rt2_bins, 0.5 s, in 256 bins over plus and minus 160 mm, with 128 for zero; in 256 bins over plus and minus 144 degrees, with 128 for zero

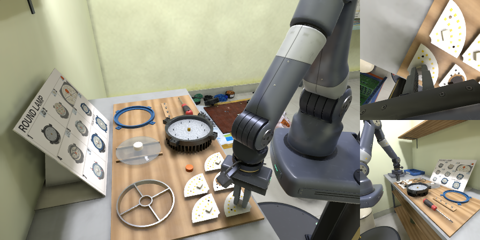R 303 266 39, 0 0 -100, 93 -37 0, 11. Camera 384 696 545, 15 -84 -52, -99 -16 -2

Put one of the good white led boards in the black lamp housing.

0 149 84 154 128 128 159 255
